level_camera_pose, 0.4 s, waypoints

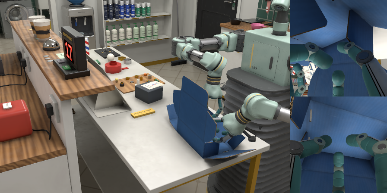R 282 649 1207, -7 99 -8, 15 -7 -99, 27, tips 0 -21 146, 19 11 146, -18 10 146. L 288 677 1061, -47 80 37, -6 39 -92, 13, tips 0 6 149, 16 -9 108, -16 -10 108. Base. Camera 1531, 0 42 91, 100 0 0
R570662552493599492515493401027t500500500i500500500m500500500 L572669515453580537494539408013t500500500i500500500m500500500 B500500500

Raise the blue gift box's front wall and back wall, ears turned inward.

R569657568489598482540488409020t500500501i499500501m500500501 L572671515454580538494540408015t500502500i499500500
